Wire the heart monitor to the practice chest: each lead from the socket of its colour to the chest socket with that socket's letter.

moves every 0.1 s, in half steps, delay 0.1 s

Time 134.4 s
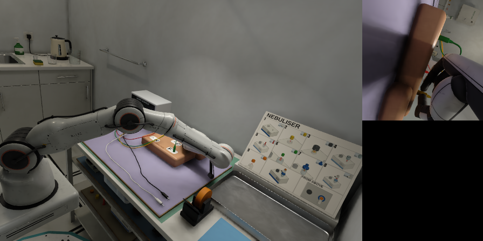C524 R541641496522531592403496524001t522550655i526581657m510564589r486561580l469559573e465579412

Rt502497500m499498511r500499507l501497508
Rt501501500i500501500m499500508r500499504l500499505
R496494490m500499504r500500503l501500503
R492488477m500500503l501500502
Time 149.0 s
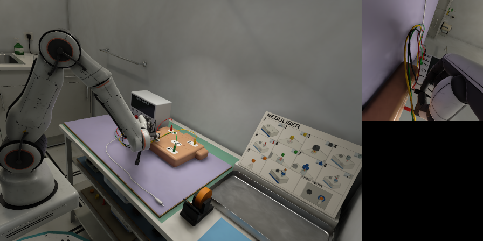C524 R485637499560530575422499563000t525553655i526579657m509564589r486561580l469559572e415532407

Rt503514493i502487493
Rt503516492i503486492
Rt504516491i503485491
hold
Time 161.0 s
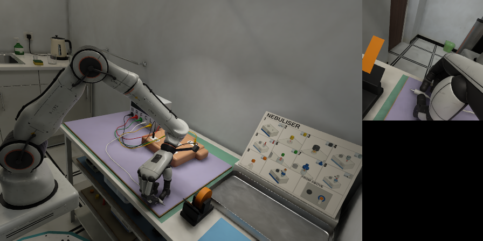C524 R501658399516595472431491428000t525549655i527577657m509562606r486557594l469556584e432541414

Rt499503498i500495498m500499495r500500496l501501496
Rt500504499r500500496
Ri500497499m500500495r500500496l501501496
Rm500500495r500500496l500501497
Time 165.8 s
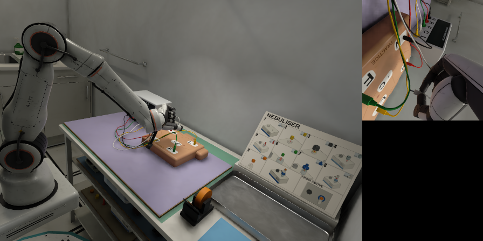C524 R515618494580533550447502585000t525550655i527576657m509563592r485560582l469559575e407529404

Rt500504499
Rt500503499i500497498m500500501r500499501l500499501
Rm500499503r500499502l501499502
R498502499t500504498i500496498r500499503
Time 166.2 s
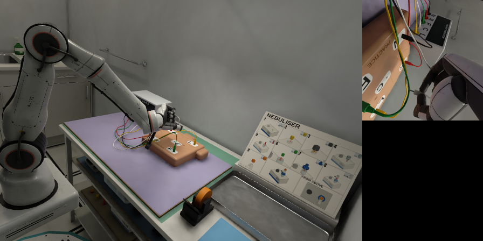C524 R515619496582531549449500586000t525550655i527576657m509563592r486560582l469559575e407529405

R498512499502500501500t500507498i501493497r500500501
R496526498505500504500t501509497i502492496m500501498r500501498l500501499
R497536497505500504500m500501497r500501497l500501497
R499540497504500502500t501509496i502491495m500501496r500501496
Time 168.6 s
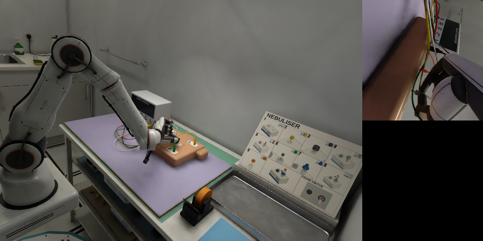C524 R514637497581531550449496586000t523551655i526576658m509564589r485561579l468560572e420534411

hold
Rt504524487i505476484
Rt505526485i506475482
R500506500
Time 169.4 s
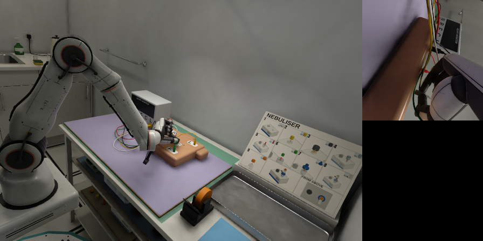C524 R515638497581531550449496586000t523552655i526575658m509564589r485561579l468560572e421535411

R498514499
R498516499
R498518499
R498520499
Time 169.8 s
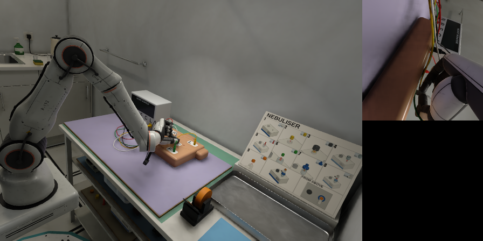C524 R515639497581530550449495586000t522552655i526576658m509564589r485561579l468560572e422535411

R498522499
hold
hold
hold
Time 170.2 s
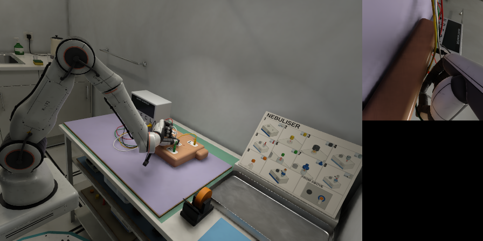C524 R514640497581530550449495586000t521552655i526576658m509564589r485561579l468560572e423536412

R498508499t506523487i505478484m500500501r500500501l501499501
R498506499t505512493i502490491m500501505r500499502l502497504
R498504499t504499498i500506497m500500509r500498507l501498507
R498502499t504494500i499511499m500498509r500497508l501498507
Rt504493501i499511500m500499506
Rt502494502m499500503r500500503
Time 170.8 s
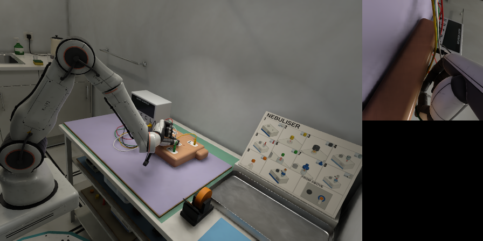C524 R514641497581531550449496586000t524550653i526581655m509563597r485559586l469557578e423536412

Rt501496501i500502500m499500503r500500503l500500502
Rm500500503r500500503l500500502
R500498500t500499500m500500503r500500503l500500502
R498496499t499500500m500500503r500500503l501500502
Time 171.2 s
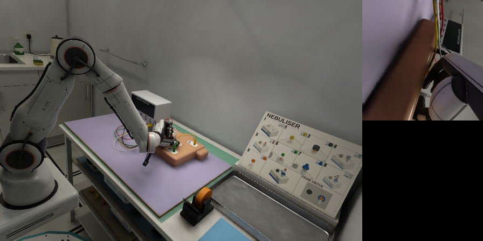C524 R514641497581531550449496586010t525544655i525588656m509563601r486558590l469556582e423536412

R490494494t499501500r500499502
R481488488t499502500m500499502r500499502l501499501
R476476484l501499501
R476466484m500500501
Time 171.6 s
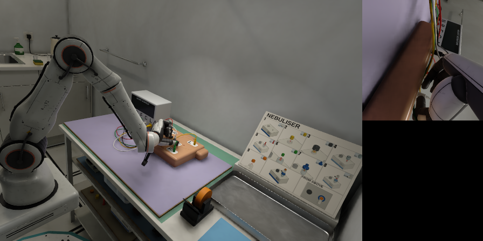C524 R512640496581531550449496586009t524545655i525588656m509562604r486557593l470556584e421535411

R485454489t500501500
R493450497i499499500
R496458498
R496470498
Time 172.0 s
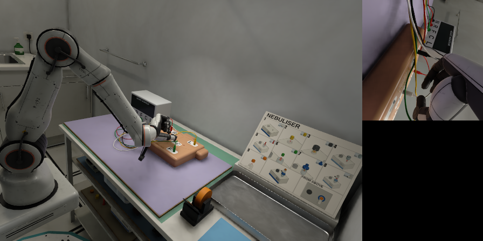C524 R509631494581531550449496586008t524546655i525588656m509562605r486557594l470555584e412531407

R499484497
hold
hold
hold
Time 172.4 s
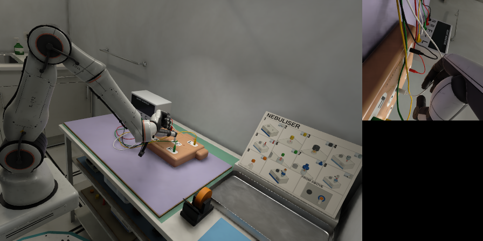C524 R509627493581531550449496586007t524546655i525587657m509562605r486557594l470555584e409530405

hold
R498486499t500497500i500503500
R498470499t500491500i499508500
R498450499t499486500i498513499
R499434497t499488502i498512502
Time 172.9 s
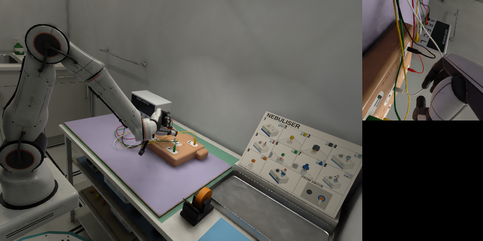C524 R509624494581531550449496586012t524543655i525590657m509562605r486557594l470555584e407529405

R493420495i499510502
R486412488i499506502
R471416475
R460428466i500499500
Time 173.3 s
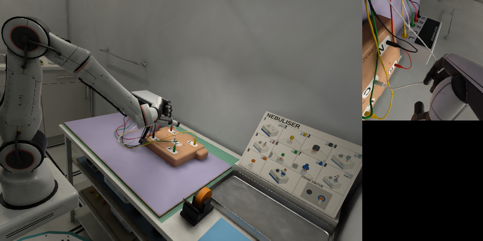C524 R507608492581531550449496586031t523531657i523604658m509562605r486557594l470555584e395527400

R457448463
R458464465i500497500
R468482474
R478490480
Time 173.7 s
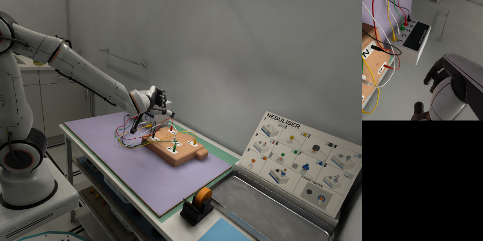C524 R498596485581531550449496586030t523531657i523603658m509562605r486557594l470555584e378526393

hold
R497500497
hold
hold
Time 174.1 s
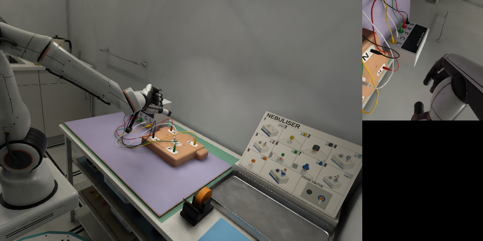C524 R495594482581531550449496586030t523531657i523602658m509562605r486557594l470555584e374527392

hold
hold
hold
R502498501
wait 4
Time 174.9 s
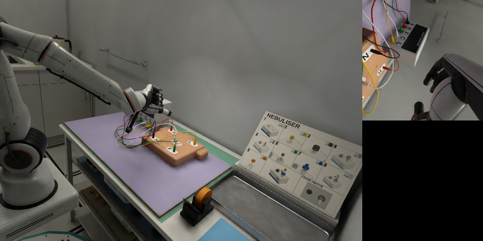C524 R495594482581531550449496586030t523531657i523602658m509562605r486557594l470555584e374527392

hold
hold
hold
hold
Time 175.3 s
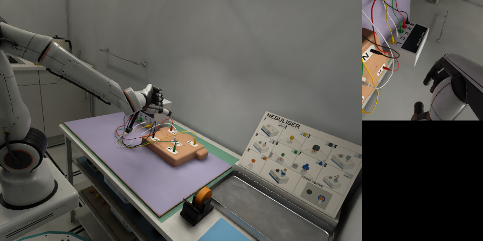C524 R495594482581531550449496586030t523531657i523602658m509562605r486557594l470555584e374527392

hold
hold
hold
hold
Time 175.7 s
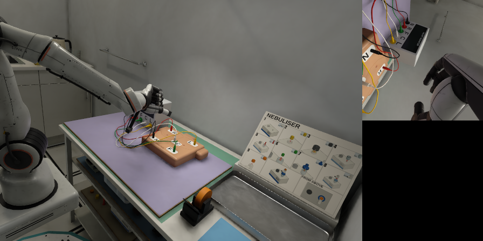C524 R495594482581531550449496586030t523531657i523602658m509562605r486557594l470555584e374527392

done
